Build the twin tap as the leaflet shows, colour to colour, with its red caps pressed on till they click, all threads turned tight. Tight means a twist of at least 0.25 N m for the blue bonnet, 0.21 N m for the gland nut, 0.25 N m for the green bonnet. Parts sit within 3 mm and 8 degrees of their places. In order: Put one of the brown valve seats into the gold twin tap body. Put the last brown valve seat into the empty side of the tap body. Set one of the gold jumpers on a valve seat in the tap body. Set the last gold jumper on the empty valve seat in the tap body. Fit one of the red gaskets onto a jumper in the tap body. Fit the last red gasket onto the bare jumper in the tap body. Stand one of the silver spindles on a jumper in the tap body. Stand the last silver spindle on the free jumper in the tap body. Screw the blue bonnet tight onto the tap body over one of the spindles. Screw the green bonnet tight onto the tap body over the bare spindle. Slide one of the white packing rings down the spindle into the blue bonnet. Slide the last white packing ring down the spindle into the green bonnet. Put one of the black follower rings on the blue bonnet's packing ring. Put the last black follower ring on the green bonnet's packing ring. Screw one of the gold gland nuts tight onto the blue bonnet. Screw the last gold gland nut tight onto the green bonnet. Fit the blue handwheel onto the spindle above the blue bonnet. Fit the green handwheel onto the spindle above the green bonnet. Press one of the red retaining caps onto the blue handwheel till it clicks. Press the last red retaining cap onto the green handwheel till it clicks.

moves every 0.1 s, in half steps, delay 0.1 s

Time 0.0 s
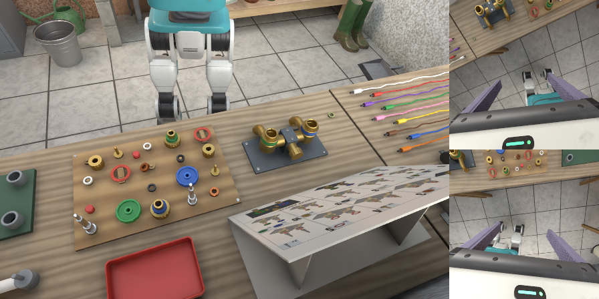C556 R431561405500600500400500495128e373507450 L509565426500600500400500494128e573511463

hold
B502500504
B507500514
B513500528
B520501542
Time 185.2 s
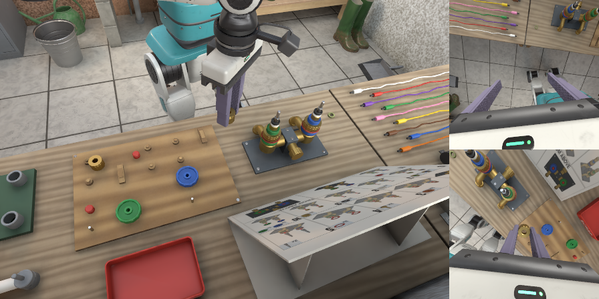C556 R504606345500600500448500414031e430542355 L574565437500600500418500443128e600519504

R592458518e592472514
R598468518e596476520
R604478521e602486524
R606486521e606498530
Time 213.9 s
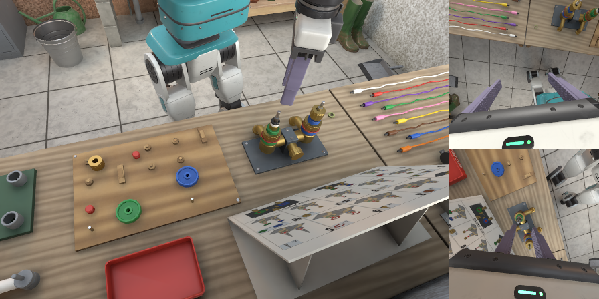C556 R530595350501600500519500598044e458529362 L575565437500600500418500443128e600519504

R390510479502496501500
R390516479502496501500
R392520480499496502500e399512498
R394522480499494502500e401516505
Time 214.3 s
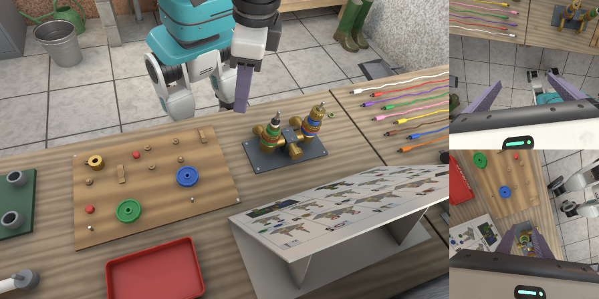C556 R506598346501600500516500599044e434531358 L574565437500600500418500443128e600519504

R393524482e404526508
R392526480501496503500e406532514
R394528480501494503500e410534519
R394530480
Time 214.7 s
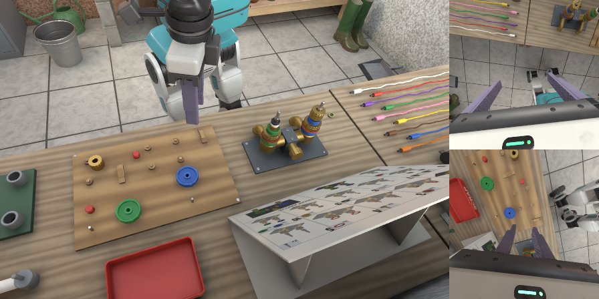C556 R482603342500600500512500599044e412536360 L574565437500600500418500443128e600519504

R394530480500496500500
R394534480500496500500
R395536481501496503500
R398538480501496503500
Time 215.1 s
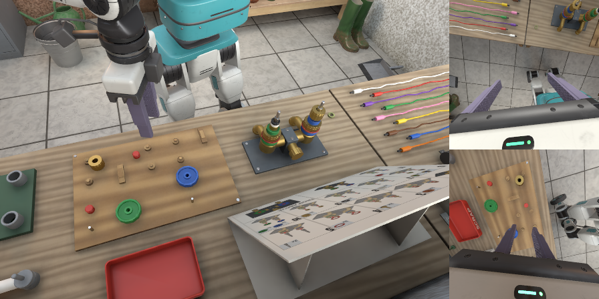C556 R459610338501600500509500600044e392547367 L574565437500600500418500443128e600519504

R398542480499496502500
R402548482499496502500
R407554484499494502500
R422558485
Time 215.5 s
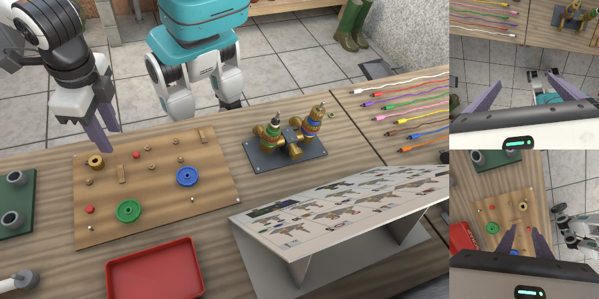C556 R438620334500600500505500600044e379558378 L574565437500600500418500443128e600519504

R440560488499498502500
R464550492499498502500
R484536498500498500500
R494518498
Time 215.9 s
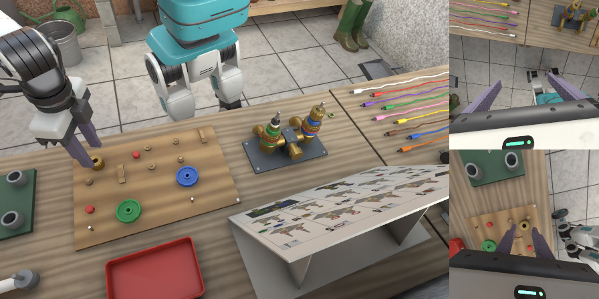C556 R426632332500600500503500600044e373564384 L574565437500600500418500443128e600519504

R498506499
hold
hold
R502510501
R502522501
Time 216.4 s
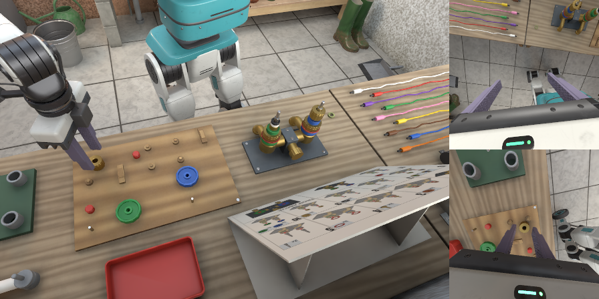C556 R426633331500600500503500600044e373565385 L575565437500600500418500443128e600519504

R500528500
R500528500
R500522500
R500516500
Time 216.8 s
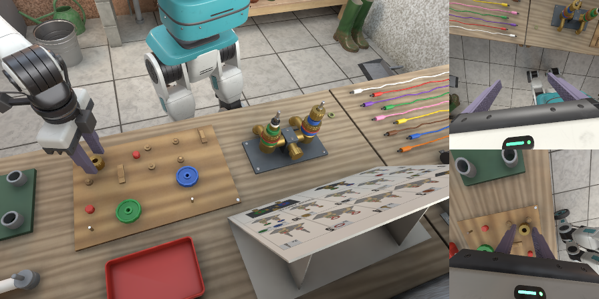C556 R426639332500600500503500600044e373564385 L574565437500600500418500443128e600519504

hold
hold
hold
R500500500500500500460
R500500500500500500460
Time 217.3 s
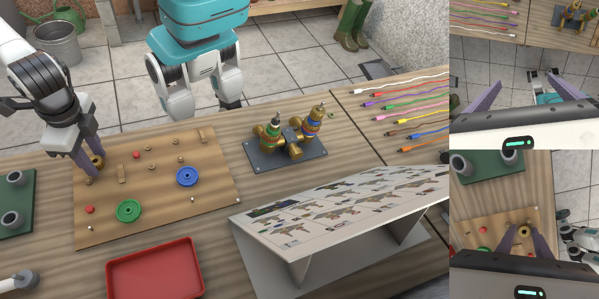C556 R426641332500600500503500600044e373564385 L575565437500600500418500443128e600519504

R500500500500500500460
R500500500500500500460
R500500500500500500490
R500500500500500500490
R502492501500498500490
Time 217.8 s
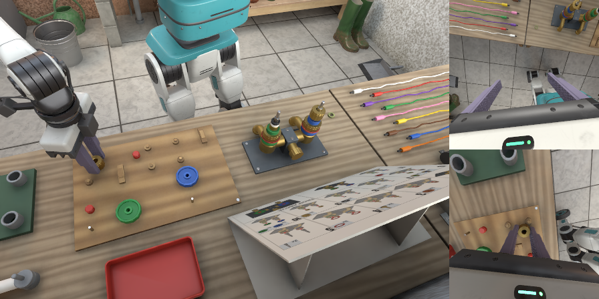C556 R426641332500600500503500600031e373564385 L575565437500600500418500443128e600519504

R504476502500494500500
R513466501500486500500
R527466502500476500500
R541470506500468500500
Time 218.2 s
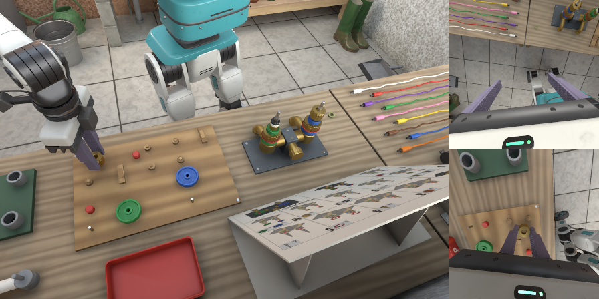C556 R428636332500600500495500600031e373564384 L574565437500600500418500443128e600519504

R549476507500464500500
R553478509500462500500
R553480509500462500500
R553480509500462500500
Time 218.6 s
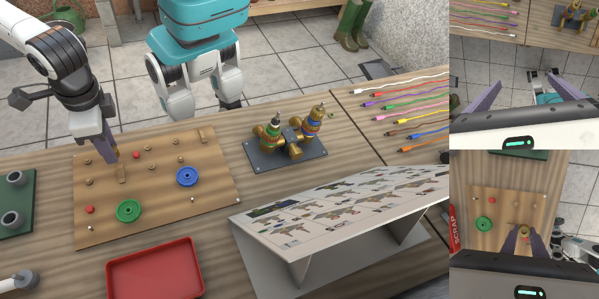C556 R439630333500600500468500595031e378561379 L575565437500600500418500443128e600519504

R553478509500460500500
R553478509500460500500e530474473
R553480507501462498500e532468474
R553480507501462498500e537474472
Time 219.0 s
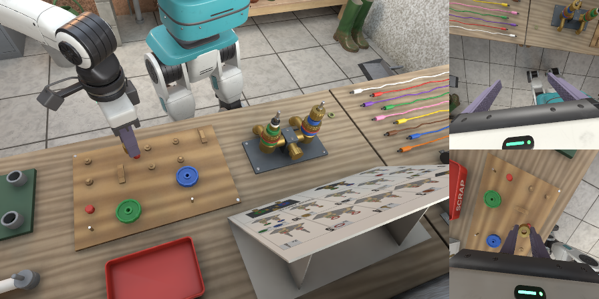C556 R450626335500600500442500581031e384556373 L574565437500600500418500443128e600519504

R553480507500462500500
R553480509500462500500
R553478509500462500500
R553478509500462500500
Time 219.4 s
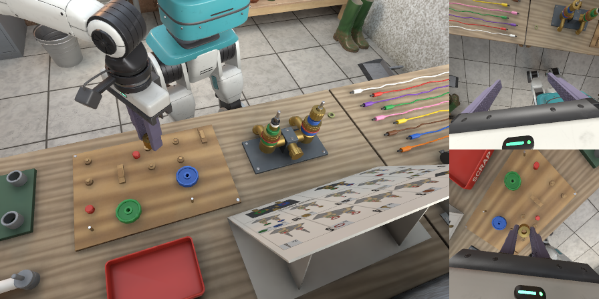C556 R462621337500600500421500561031e392551367 L575565437500600500418500443128e600519504

R553480507501462498500
R553480507501462498500
R553478507500462500500
R553478509500462500500e545478484
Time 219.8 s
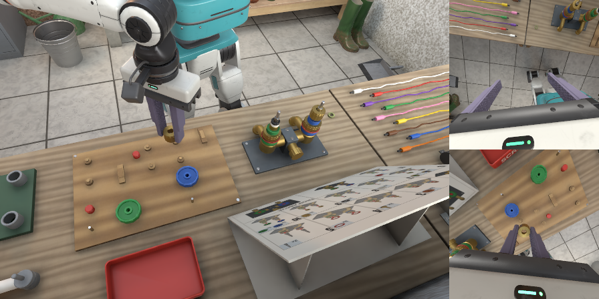C556 R473617338500600500407500536031e401547362 L574565437500600500418500443128e600519504

R553480509498462499500e547476487
R553480507498462499500
R553480509500462500500
R553480509501462498500
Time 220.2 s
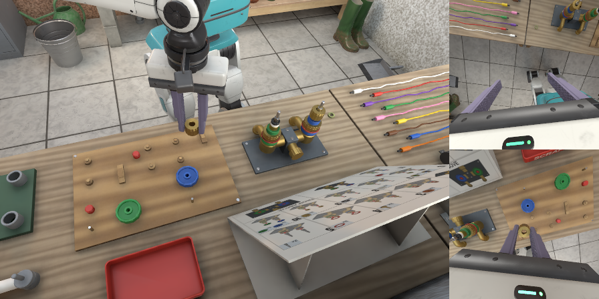C556 R485613340500600500400500507031e411542359 L574565437500600500418500443128e600519504

R553478509501462498500
R553478507500462500500
R553480507500462500500
R553480509500462500500
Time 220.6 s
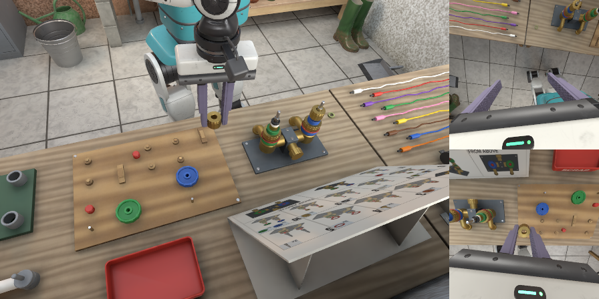C556 R497608342500600500402500478031e422540357 L574565437500600500418500443128e600519504

R551480508498462499500
R553480509498462499500
R553480509500462500500e553486502
R553478507500460500500
